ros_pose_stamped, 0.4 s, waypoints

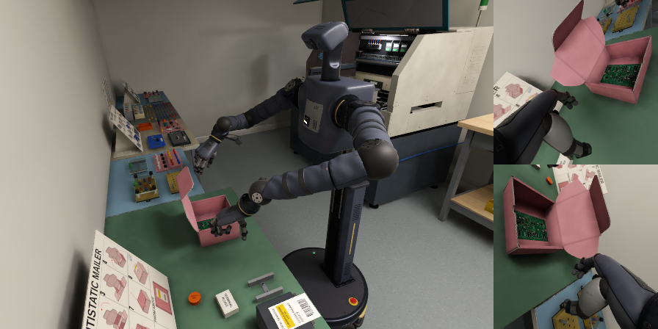R 561 -184 1034, 24 -29 -93, 77 64 0, 50, tips 15 14 124, 23 79 125, 7 79 125, -10 40 66, -21 39 60. L 570 251 995, 4 -3 -100, -81 58 -5, 79, tips 15 0 124, 24 -94 126, 6 -94 125, -10 -40 66, -21 -39 59. Base. Camera 731 948 1613, -28 -85 -45, -94 34 -5
right_pose: {position: {x: 0.5614, y: -0.1840, z: 1.0335}, orientation: {x: 0.415, y: 0.889, z: -0.080, w: 0.173}}
right_gripper: {position: 0.0498}
right_thumb: {thumb_x: 0.0148, thumb_y: 0.0143, thumb_z: 0.1239}
right_index: {index_x: 0.0234, index_y: 0.0791, index_z: 0.1253}
right_middle: {middle_x: 0.0065, middle_y: 0.0791, middle_z: 0.1251}
right_ring: {ring_x: -0.0100, ring_y: 0.0400, ring_z: 0.0660}
right_little: {little_x: -0.0212, little_y: 0.0388, little_z: 0.0597}
left_pose: {position: {x: 0.5696, y: 0.2508, z: 0.9952}, orientation: {x: -0.457, y: 0.889, z: -0.024, w: 0.009}}
left_gripper: {position: 0.0790}
left_thumb: {thumb_x: 0.0147, thumb_y: 0.0003, thumb_z: 0.1243}
left_index: {index_x: 0.0236, index_y: -0.0936, index_z: 0.1256}
left_middle: {middle_x: 0.0061, middle_y: -0.0937, middle_z: 0.1250}
left_ring: {ring_x: -0.0097, ring_y: -0.0401, ring_z: 0.0664}
left_little: {little_x: -0.0213, little_y: -0.0387, little_z: 0.0594}
base: {forward: 0.0000, left: 0.0000, turn_left: 0.000}

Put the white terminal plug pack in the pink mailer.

right_pose: {position: {x: 0.5614, y: -0.1838, z: 1.0340}, orientation: {x: 0.415, y: 0.889, z: -0.080, w: 0.174}}
right_gripper: {position: 0.0494}
right_thumb: {thumb_x: 0.0149, thumb_y: 0.0144, thumb_z: 0.1239}
right_index: {index_x: 0.0234, index_y: 0.0792, index_z: 0.1253}
right_middle: {middle_x: 0.0066, middle_y: 0.0792, middle_z: 0.1251}
right_ring: {ring_x: -0.0101, ring_y: 0.0403, ring_z: 0.0657}
right_little: {little_x: -0.0213, little_y: 0.0392, little_z: 0.0592}
left_pose: {position: {x: 0.5890, y: 0.3362, z: 0.9852}, orientation: {x: -0.645, y: 0.763, z: -0.021, w: 0.017}}
left_thumb: {thumb_x: 0.0149, thumb_y: 0.0004, thumb_z: 0.1240}
left_index: {index_x: 0.0235, index_y: -0.0943, index_z: 0.1249}
left_middle: {middle_x: 0.0061, middle_y: -0.0939, middle_z: 0.1250}
left_ring: {ring_x: -0.0098, ring_y: -0.0409, ring_z: 0.0659}
left_little: {little_x: -0.0211, little_y: -0.0387, little_z: 0.0593}
base: {forward: 0.0002, left: 0.0000, turn_left: 0.000}
